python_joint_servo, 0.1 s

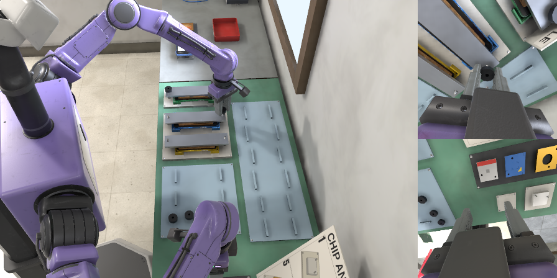R joints 156 96 36 133 -40 -128 103, 353 -347 981, 0 0 -100, -28 -96 0, 63. L joints 124 17 25 79 -20 -65 152, 590 218 893, 0 0 -100, 94 35 0, 26. Torso joints 724. Base. Camera 213 -705 1879, 22 62 -76, 94 -34 0
right.servo_j([2.715, 1.680, 0.632, 2.325, -0.699, -2.241, 1.792])
right.gripper.move(0.063)
left.servo_j([2.159, 0.294, 0.429, 1.371, -0.341, -1.126, 2.658])
left.gripper.move(0.026)
torso.move(0.724)
base.move(0.000, 0.000, 0.000)

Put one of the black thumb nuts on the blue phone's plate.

left.servo_j([2.155, 0.293, 0.429, 1.370, -0.343, -1.122, 2.656])
left.gripper.move(0.017)
